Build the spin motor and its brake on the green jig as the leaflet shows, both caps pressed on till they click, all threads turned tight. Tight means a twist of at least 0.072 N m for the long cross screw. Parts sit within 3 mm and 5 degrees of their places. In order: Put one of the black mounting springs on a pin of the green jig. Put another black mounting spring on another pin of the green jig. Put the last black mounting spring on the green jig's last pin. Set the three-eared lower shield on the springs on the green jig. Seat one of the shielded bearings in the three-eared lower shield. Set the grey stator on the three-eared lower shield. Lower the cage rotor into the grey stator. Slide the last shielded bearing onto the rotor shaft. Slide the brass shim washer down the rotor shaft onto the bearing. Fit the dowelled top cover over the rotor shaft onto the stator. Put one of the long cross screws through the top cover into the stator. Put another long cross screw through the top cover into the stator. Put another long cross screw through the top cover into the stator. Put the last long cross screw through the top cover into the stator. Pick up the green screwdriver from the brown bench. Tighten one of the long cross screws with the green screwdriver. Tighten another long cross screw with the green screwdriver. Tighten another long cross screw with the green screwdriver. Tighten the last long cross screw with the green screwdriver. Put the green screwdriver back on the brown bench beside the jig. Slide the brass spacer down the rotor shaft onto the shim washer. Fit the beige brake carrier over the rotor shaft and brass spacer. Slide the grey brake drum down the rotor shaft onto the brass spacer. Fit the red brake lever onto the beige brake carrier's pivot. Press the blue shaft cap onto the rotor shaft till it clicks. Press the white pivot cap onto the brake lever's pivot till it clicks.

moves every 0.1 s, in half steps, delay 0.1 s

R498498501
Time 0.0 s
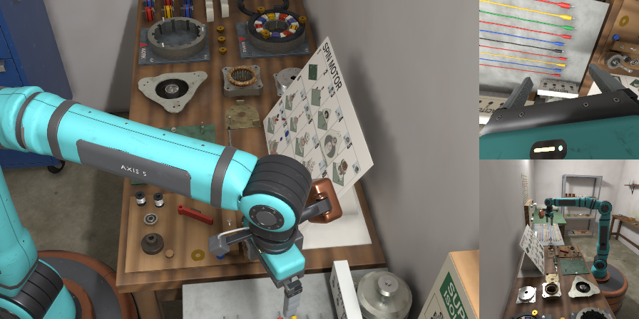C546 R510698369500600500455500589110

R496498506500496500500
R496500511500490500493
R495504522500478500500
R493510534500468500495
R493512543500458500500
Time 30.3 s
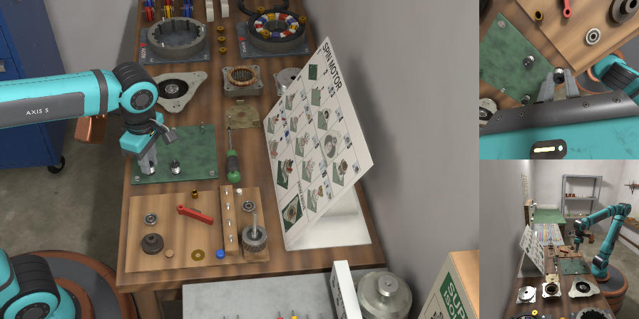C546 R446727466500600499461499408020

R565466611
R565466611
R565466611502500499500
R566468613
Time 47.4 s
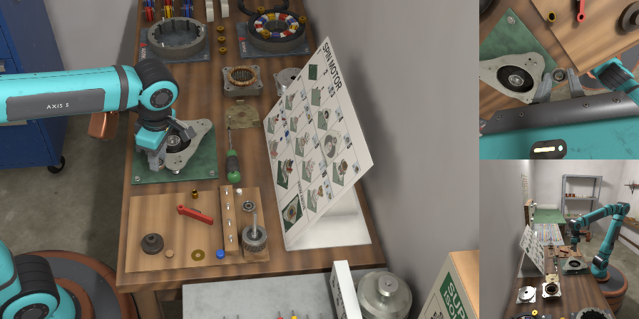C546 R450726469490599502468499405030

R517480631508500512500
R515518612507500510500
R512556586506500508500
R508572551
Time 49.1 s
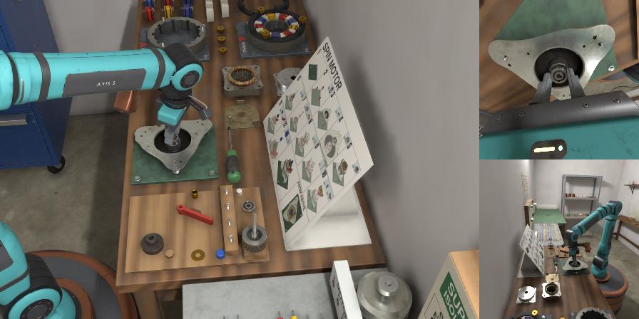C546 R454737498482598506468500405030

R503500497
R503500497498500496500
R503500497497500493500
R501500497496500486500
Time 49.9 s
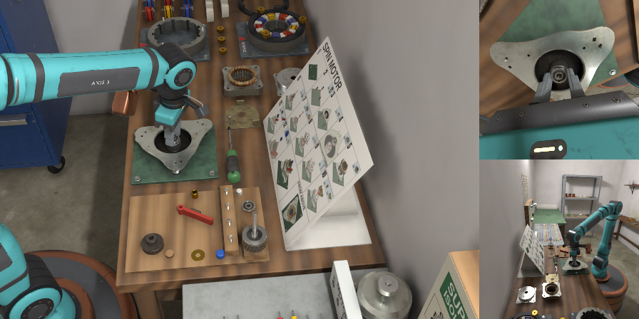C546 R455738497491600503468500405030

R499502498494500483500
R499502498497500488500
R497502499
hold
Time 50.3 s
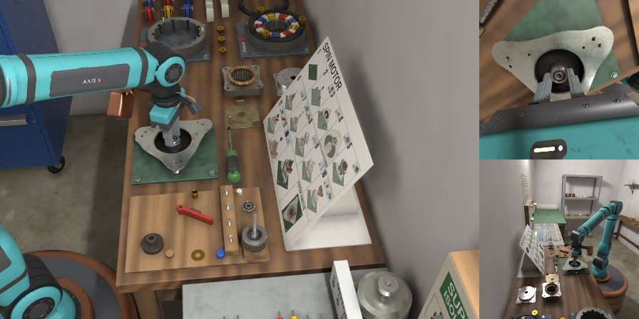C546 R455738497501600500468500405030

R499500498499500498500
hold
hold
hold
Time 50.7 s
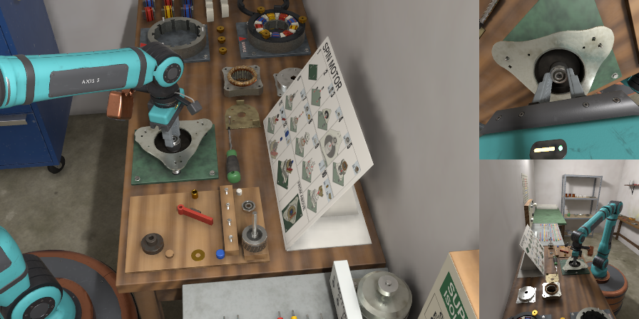C546 R455739497502600499468500405030

R499498498500500500510
hold
hold
R497498499
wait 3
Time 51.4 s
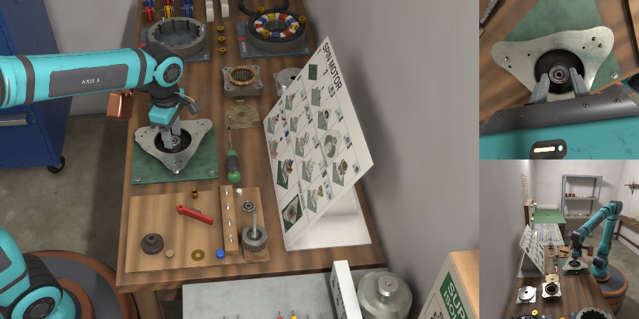C546 R455739497502600499468500405040

hold
R500482500
R504462505500500500505
R517438523
R532426547500500500514
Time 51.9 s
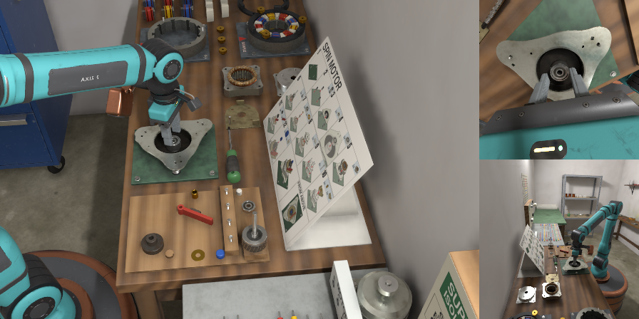C546 R455735498502600499468500405045

R550432572
R564448590500500500509
R571464600
R573472605501500502509
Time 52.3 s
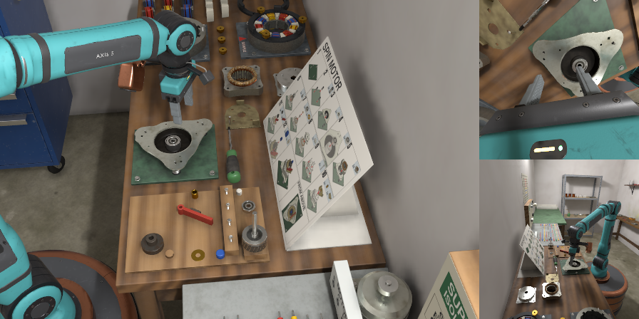C546 R464725510501600499468500405063

R576476606
R576476606502500499509
R575476604
R573476605502500499509
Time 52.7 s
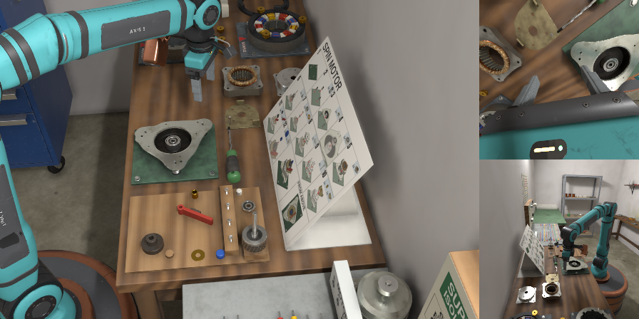C546 R476721528501600499468499405081

R575476604
R575478604503500501508
R574484603
R571498600502498499503
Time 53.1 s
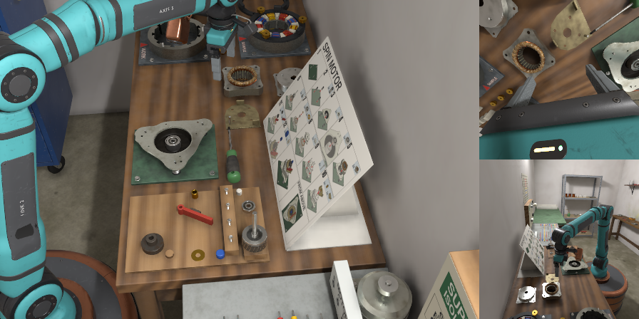C546 R489717547500600500468500405098

R558534581
R541570558500500500500
R522578530
R509566511
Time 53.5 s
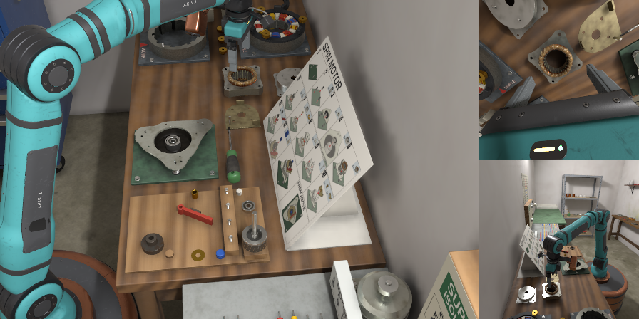C546 R498724560500600499468499405101

R501540502
R499520498
hold
hold
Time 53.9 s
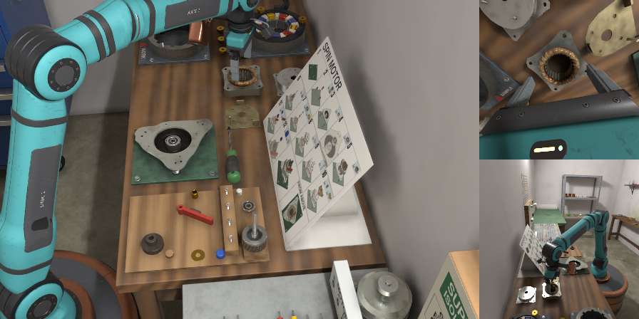C546 R499731561500600500468500405101

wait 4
R500498496
hold
hold
hold
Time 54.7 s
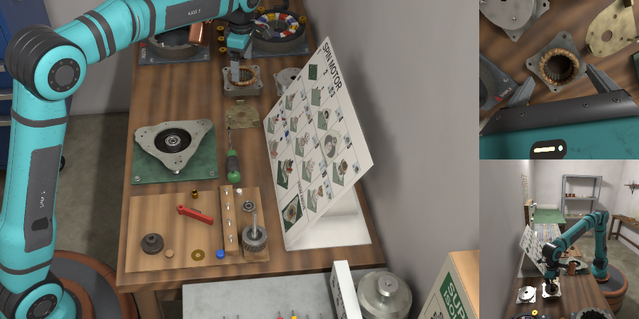C546 R499732561500600500468500405101

R499510498
R499524498
R501536497
R500538496
R498526496
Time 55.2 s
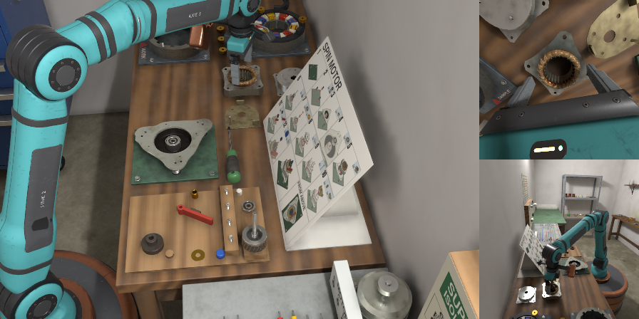C546 R499735561500600500468500405101

hold
hold
hold
R499496498500500500474
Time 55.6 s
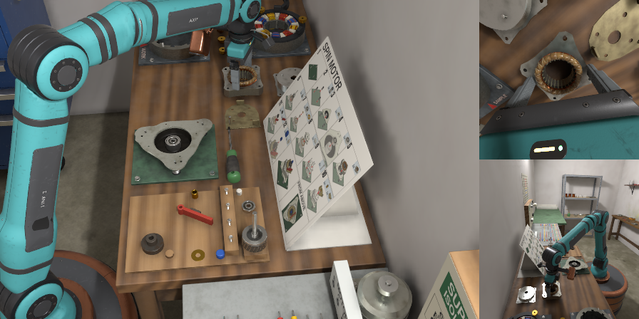C546 R499739561500600500468500405101

hold
hold
hold
hold
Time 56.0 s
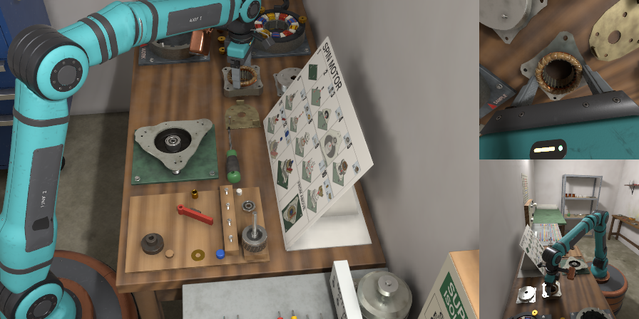C546 R499739561500600500468500405086

hold
R498478496
R496456491
R481426471502506499500
R463406446502512499500
R442406419502518499500
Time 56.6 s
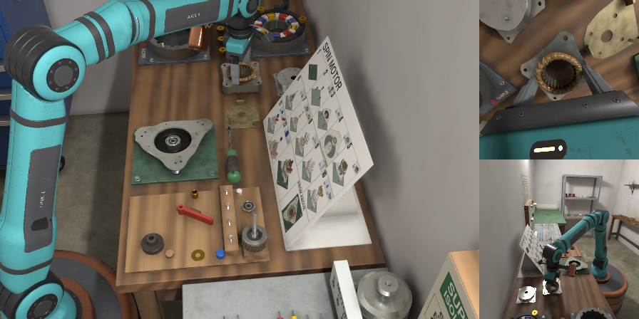C546 R498733559500600500467500406086

R430422402500522500500
R421440393500524500500
R420452389500526500500
R419456387500526500500
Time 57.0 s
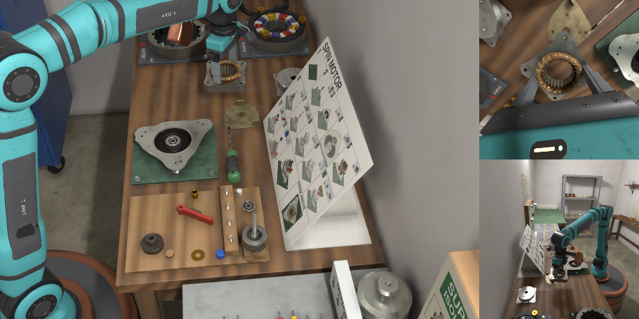C546 R486721543500600500455500411086

R418456385500526500500
R418456385500526500500
R418456385500526500500
R418456385500526500500
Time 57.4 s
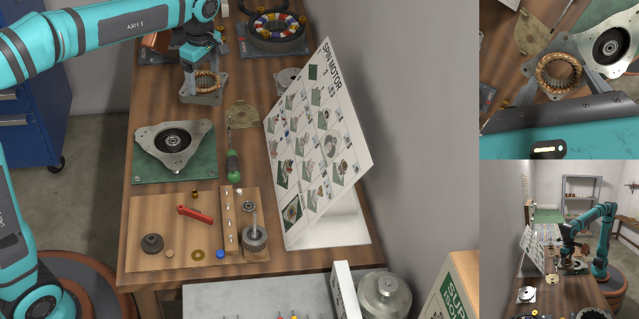C546 R473715523500600500442500419086

R419462387500524500500
R424484394500524500500
R431516404500522500500
R450554428500516500500
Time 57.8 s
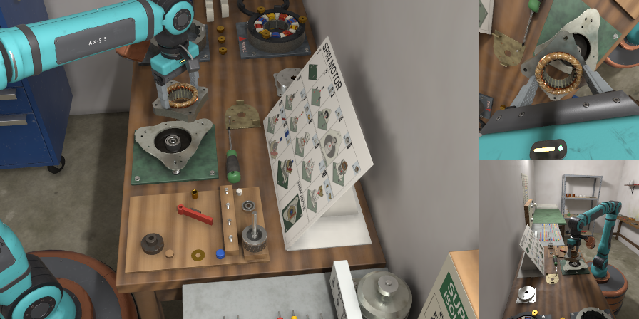C546 R460711505500600500431500428086

R469580455500510500500
R486582478
R491566491
R496540495
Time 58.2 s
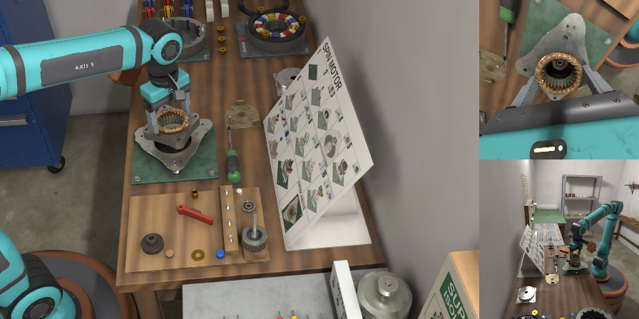C546 R455725497500600500426500432086

R497516497
R497502499
R497496499
hold
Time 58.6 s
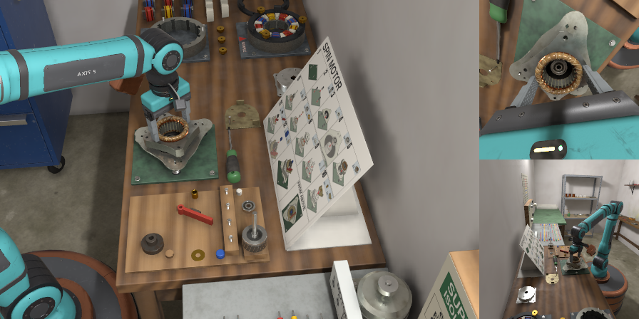C546 R455730497500600500426500432086

R499494498
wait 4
R498492501
hold
hold
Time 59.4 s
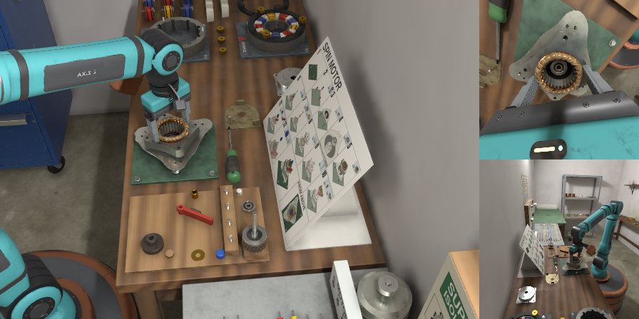C546 R455730497500600500426500432086

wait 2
R499494498
R498498501
R498502501
R498504501
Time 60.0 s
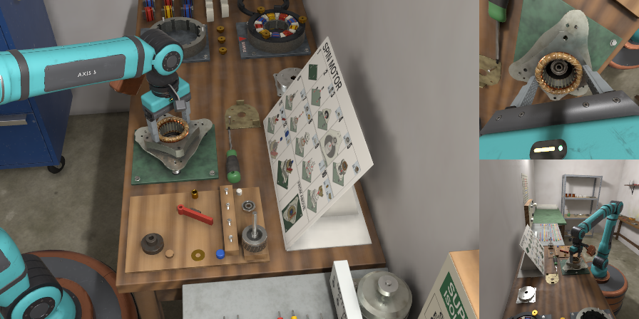C546 R455731497500600500426500432086

R499502498
hold
hold
R497494499500500500500
hold
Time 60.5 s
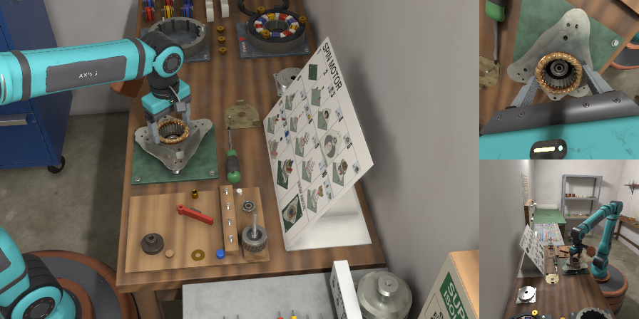C546 R455732497500600500426500432086

hold
R499492498
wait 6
R497498499500500500512
hold
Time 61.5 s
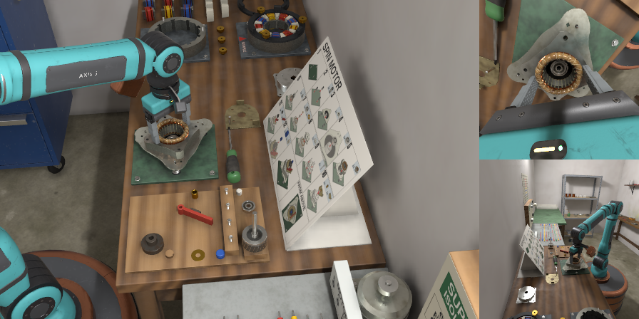C546 R455732497500600500426500432086

hold
R499500498
hold
hold
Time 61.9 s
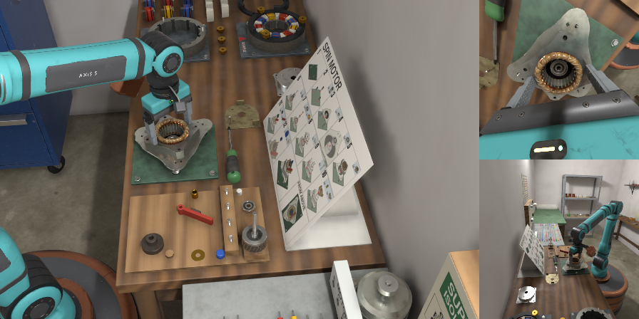C546 R454732497500600500426500432098

hold
R498478496
R503456492500500500494
R517428470
R535414445500498500491
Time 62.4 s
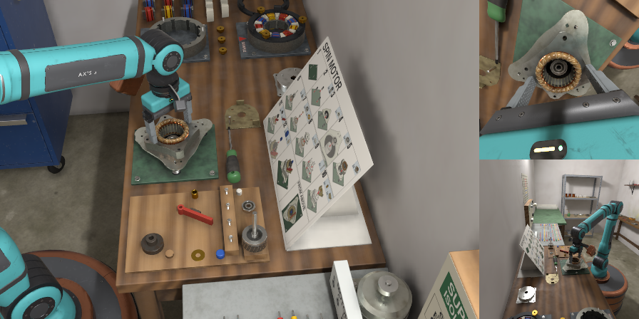C546 R455729497500600500426500432092

R550418416
R560430399500498500492
R567442389500498500500
R571448385499496498491
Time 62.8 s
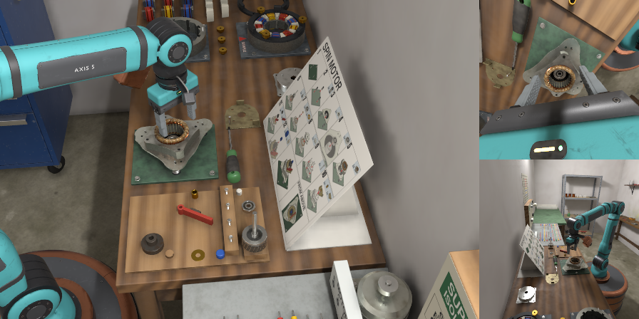C546 R462716486500600500427500432075

R572450382
R572452382497498499492
R570452381497498499500
R572452382497498499491
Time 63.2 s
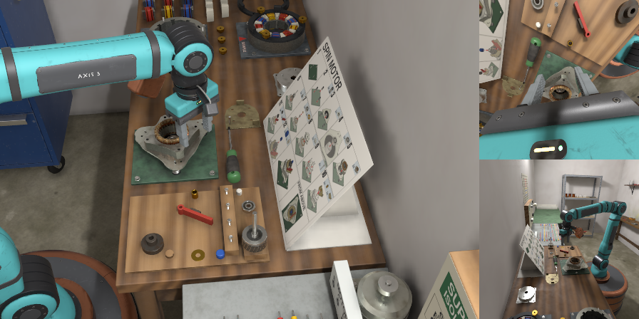C546 R475707466500600501428501430058

R572452382497496499500
R572452382497496499492
R571452383
R572454382497498499491
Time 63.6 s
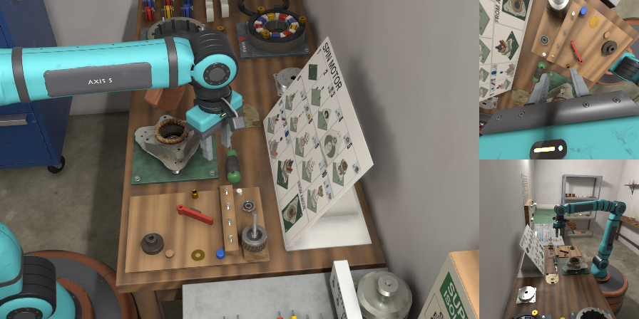C546 R487699447500600501430500429041

R571468383
R568494387497498499500
R554542410
R537584440
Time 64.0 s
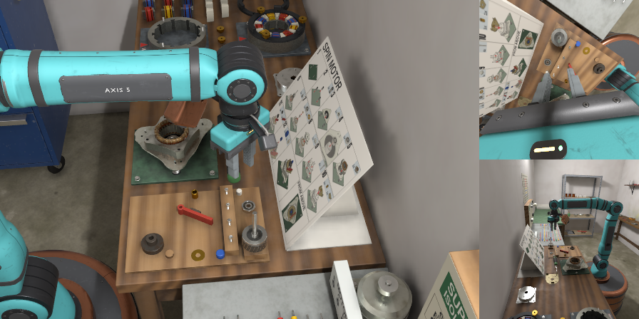C546 R499694428500600501431500428032

R519594470
R505580487499500498497
R500550496
R497524499
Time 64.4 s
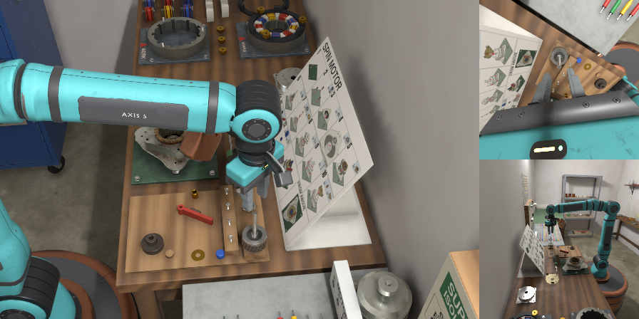C546 R505708420500600500431500428029

R498510501
hold
hold
hold
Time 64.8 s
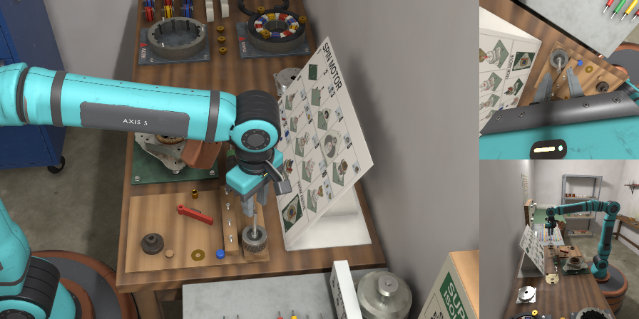C546 R505711420500600500431500428029

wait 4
R496496502
hold
hold
R496510502
R496524502
R496542502
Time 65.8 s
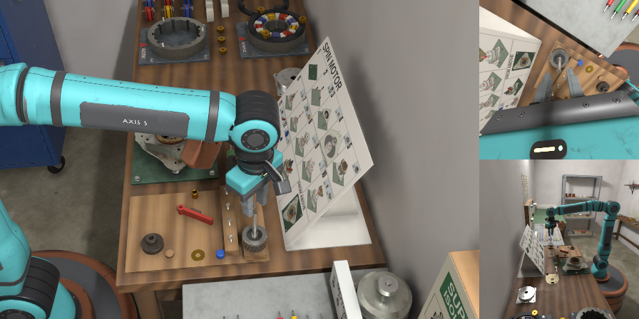C546 R504712420501600500431501428029

R496550502
R498550501
R498540501
R498524501
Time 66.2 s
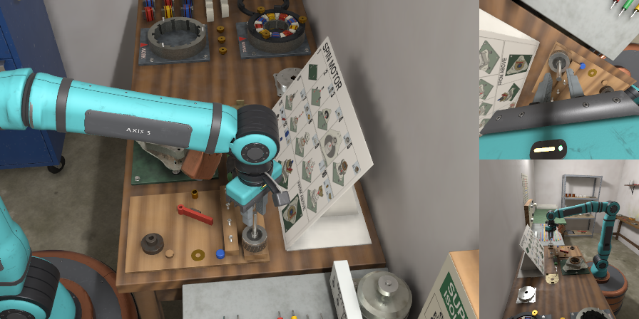C546 R504720420500600500431500428029

hold
hold
hold
R497498499500498500471
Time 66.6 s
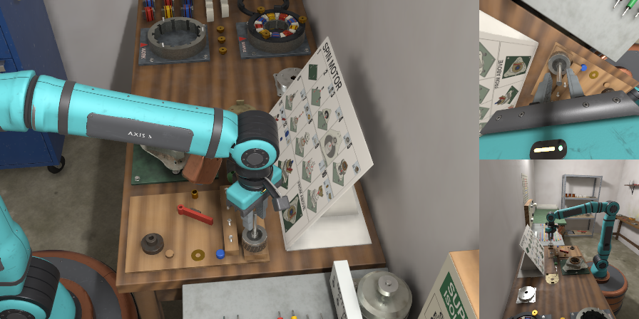C546 R504723420500600500431500428029

hold
hold
R498498501
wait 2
R498480501
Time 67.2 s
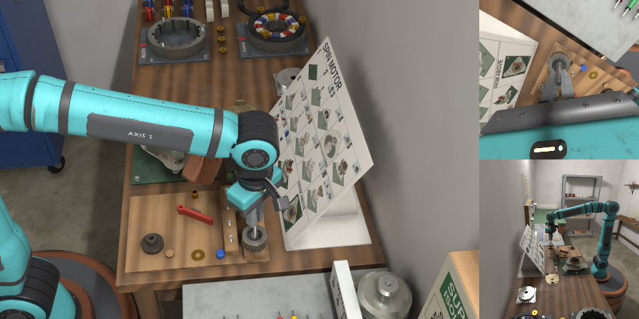C546 R504723420500600500432500427009

R498458501
R496422502
R495392504
R484378523
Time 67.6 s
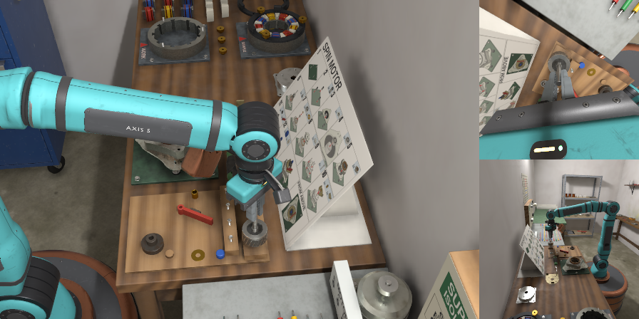C546 R504715420500600500432500427009

R470384546
R452408574
R440434592
R431452605500500500500
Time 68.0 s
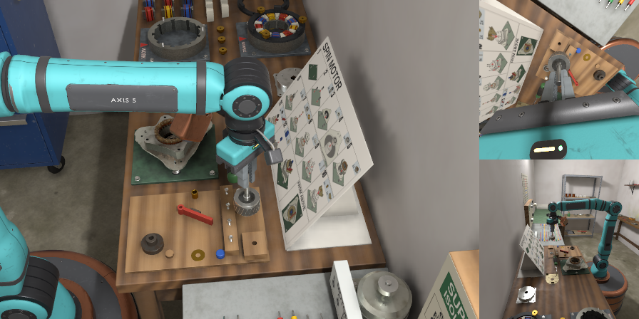C546 R499698428500600500432500427009

R429462611
R427466611
R427468611
R427468611
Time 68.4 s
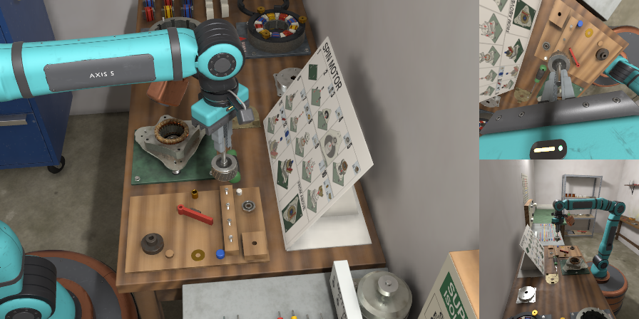C546 R487692447500600499431500427009

R428468613
R428468613
R427466611
R427468611
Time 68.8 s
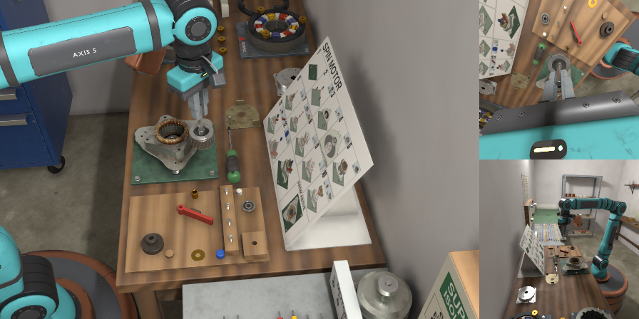C546 R475687465500600499431500427009

R430468612
R430472612
R431480610
R438512596
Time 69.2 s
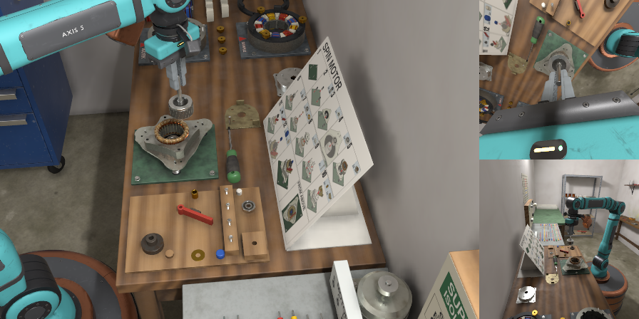C546 R463682484500600499431500427009

R447546578
R465580553
R478596529
R490606511
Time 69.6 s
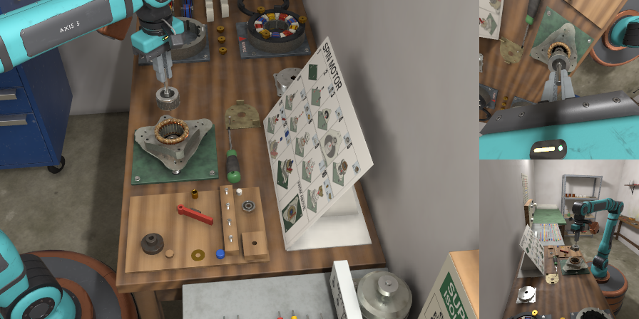C546 R455690497500600500432500427009

R496604502
R497588499
R499566498
R497538499
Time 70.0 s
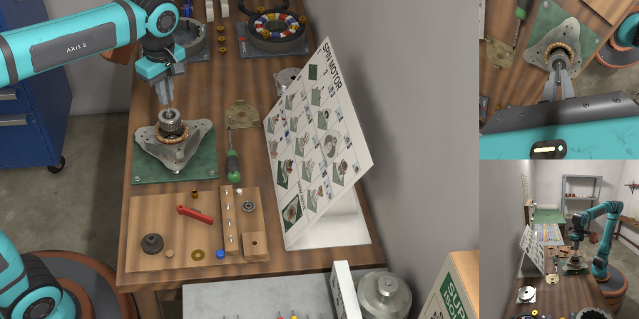C546 R454708498500600500432500427009

R499520498
R499506498
hold
R499498498
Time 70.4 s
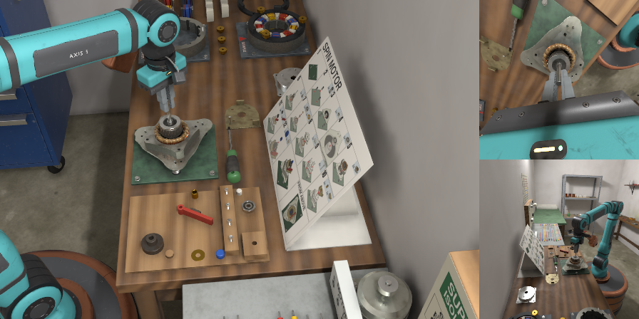C546 R454712498500600500432500427009

hold
hold
R497496499
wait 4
R499496498
hold
hold
R499498498
R501502497
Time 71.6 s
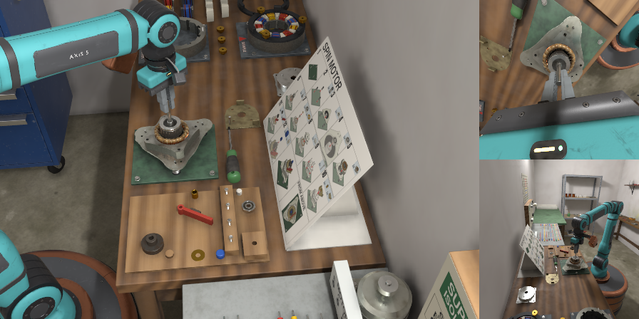C546 R454713498500600500432500427009

R501506497
R501508497
R499508498
R499510498
